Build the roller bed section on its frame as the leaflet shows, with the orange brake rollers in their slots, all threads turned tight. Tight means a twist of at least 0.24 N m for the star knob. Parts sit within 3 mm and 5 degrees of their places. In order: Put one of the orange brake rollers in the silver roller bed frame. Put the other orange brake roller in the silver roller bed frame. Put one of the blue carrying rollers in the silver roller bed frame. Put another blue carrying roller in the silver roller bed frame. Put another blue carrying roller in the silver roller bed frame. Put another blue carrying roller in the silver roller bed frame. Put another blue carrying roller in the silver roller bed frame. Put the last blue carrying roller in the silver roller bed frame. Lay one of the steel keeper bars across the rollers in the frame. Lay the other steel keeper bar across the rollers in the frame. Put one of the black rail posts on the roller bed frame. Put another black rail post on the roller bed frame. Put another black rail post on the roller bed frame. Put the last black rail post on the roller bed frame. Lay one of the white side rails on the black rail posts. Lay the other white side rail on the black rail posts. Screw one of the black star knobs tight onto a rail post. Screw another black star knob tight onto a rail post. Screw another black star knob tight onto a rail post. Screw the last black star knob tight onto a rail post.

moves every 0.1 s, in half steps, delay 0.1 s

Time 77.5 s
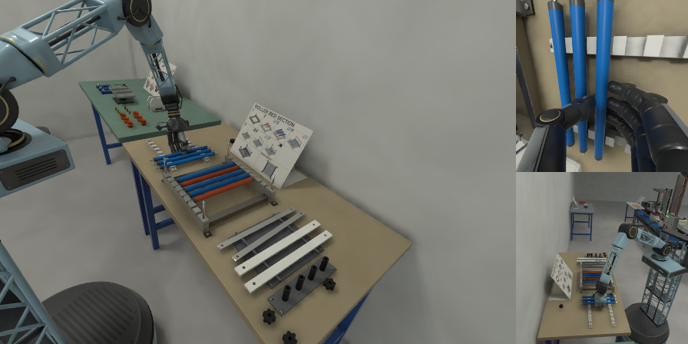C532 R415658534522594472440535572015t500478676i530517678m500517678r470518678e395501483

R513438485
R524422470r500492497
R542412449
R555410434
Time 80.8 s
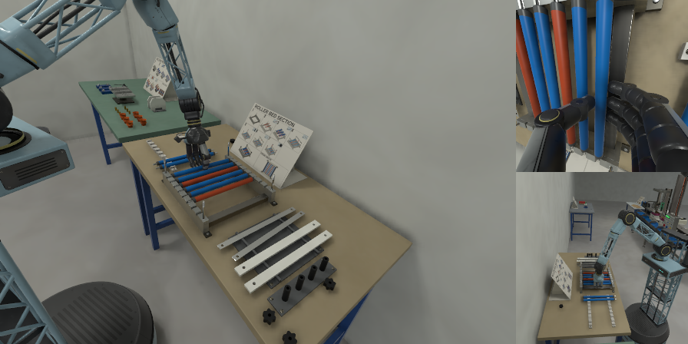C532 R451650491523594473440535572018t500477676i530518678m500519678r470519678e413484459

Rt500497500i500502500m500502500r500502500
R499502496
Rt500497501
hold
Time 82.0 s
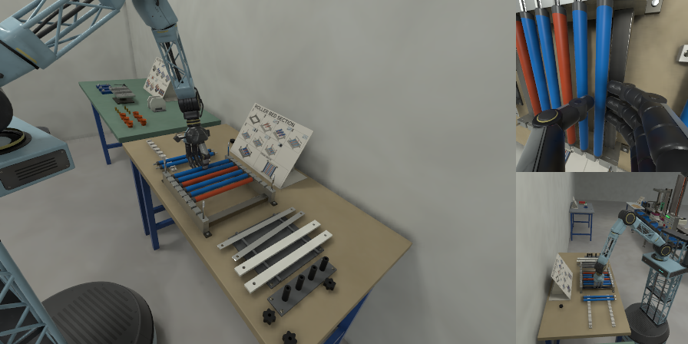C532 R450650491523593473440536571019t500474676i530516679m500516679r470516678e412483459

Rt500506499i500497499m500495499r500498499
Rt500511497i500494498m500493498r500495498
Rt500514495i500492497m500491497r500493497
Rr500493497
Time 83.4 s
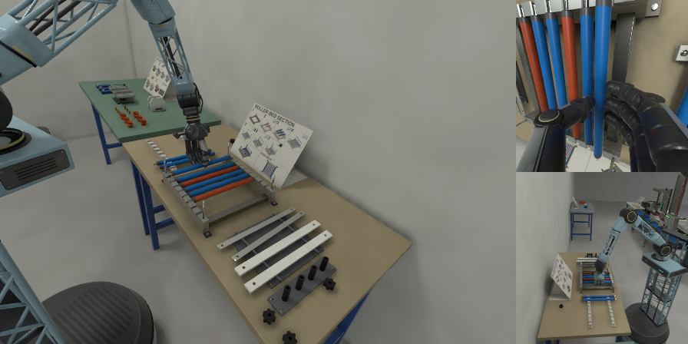C532 R451645491524593473440536572014t500477675i530514678m500514678r470515678e411480457

R500490500
hold
hold
hold
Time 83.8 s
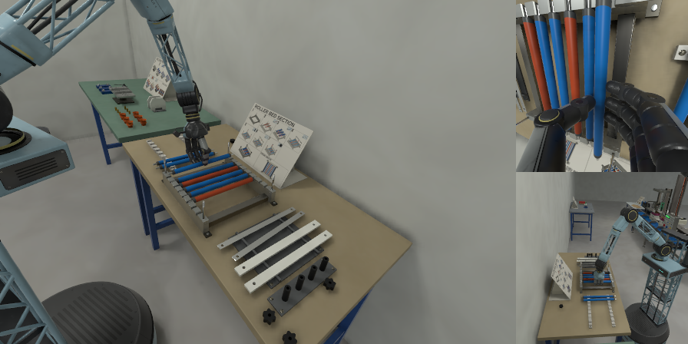C532 R451643491524594474440535572014t500477675i530514678m500514678r470515678e410478456

hold
R498508498
R496520499500502500500
R496526499
R498526500t500510496i500494497m500493497r500495498
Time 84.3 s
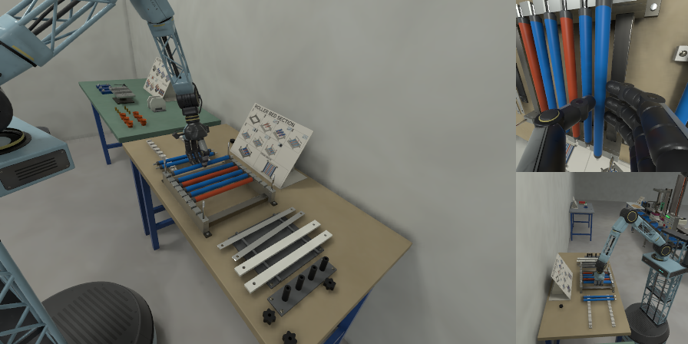C532 R450647491524594474440535572014t500477675i530514678m500514678r470515678e410480458

R500522500t500503499i500498499m500498499r500498499
R500516498t500499500i500501500m500501500r500501500
R500512498
Rt500499500i500501500m500501500r500501500
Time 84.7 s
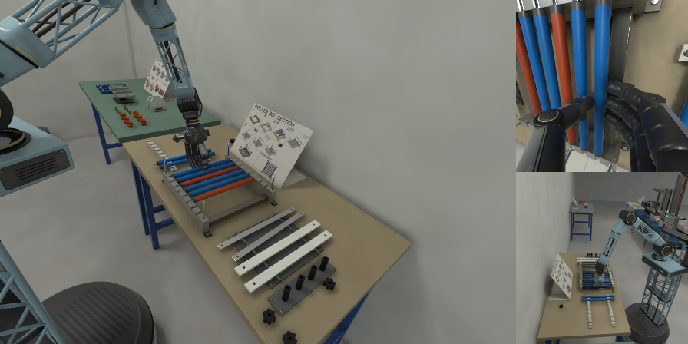C532 R450650491524593474440536572017t500475675i530515678m500516678r470516678e411483460

Rt500499500i500502500m500501500r500502500
Rt500498500i500503500m500503500r500503500
Rt500498500
Rt500498500
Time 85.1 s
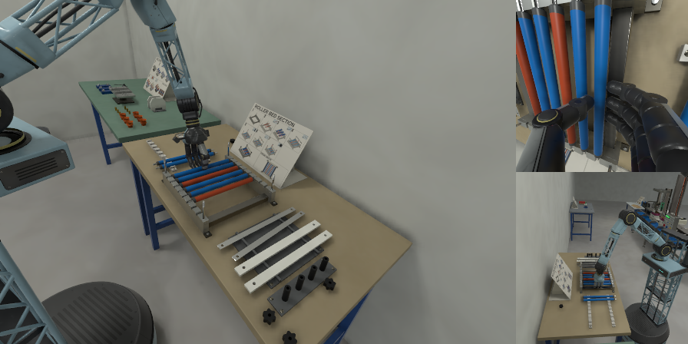C532 R450650491524593474440535572020t500474675i530518678m500518679r470518678e411483460

R498498500t500498500
R497486503
R490470510t500497500i500501500m500501500r500501500
R479454523t500498500i500504500m500504500r500505500
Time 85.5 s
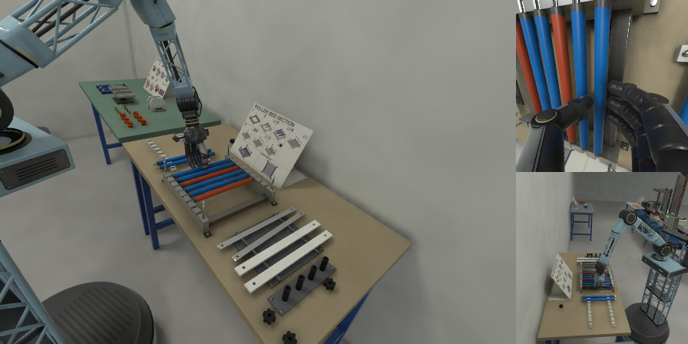C532 R449648491524594474440535572023t500472675i530518678m500519679r470519678e411482460

R466448541t500499500i500506500m500505500e481474488
R451454563498500502500t500501500i500505500
R437466582t500502500
R424482598t500503500i500501500
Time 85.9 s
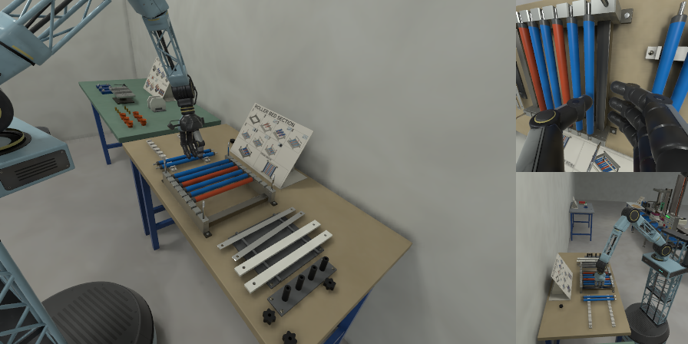C532 R441638501523594474440535572028t500471675i530524678m500523679r470523678e407477458

R420494600498500500500
R425506595
R437514584498500502500
R450526567
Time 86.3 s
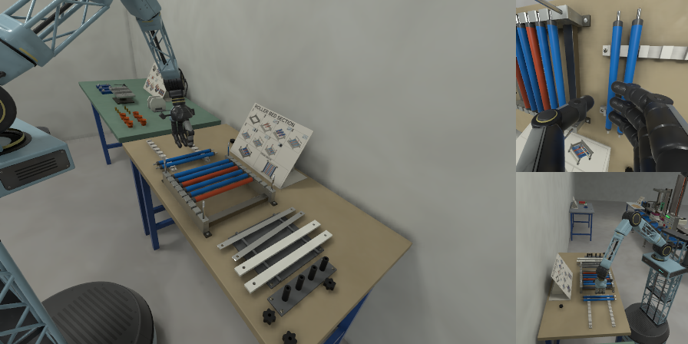C532 R425638521523593473440536572026t500474675i530524678m500524679r470524678e399481467

R462532550
R478538528
R492536510
R502530500
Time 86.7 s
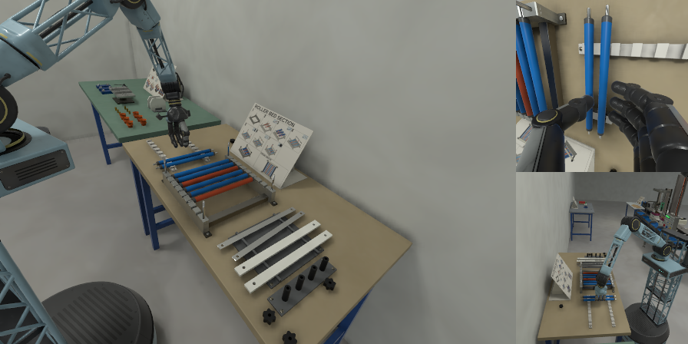C532 R418645530522593472440536571026t500474675i530524678m500524679r470524678e396489476

R503520495
hold
R502502498
hold
